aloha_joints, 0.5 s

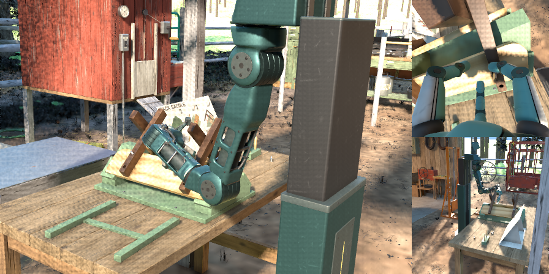R joints 6 10 106 -64 -67 -151, 477 -238 160, 3 -71 -71, -65 53 -55, 43, tips 0 -31 153, 23 13 152, -27 16 153. Torso joints 673. Base. Camera -493 1002 641, 56 -79 -25, -81 -59 4
[0.110, 0.177, 1.844, -1.122, -1.161, -2.636, 0.29, 0.000, -0.031, 0.153, 0.023, 0.013, 0.152, -0.027, 0.016, 0.153, 0.673, 0.000, 0.000, 0.000]

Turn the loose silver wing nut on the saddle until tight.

[0.109, 0.096, 1.932, -0.997, -1.123, -2.841, 0.32, 0.000, -0.031, 0.153, 0.030, 0.017, 0.153, -0.027, 0.016, 0.153, 0.673, 0.000, 0.000, -0.001]
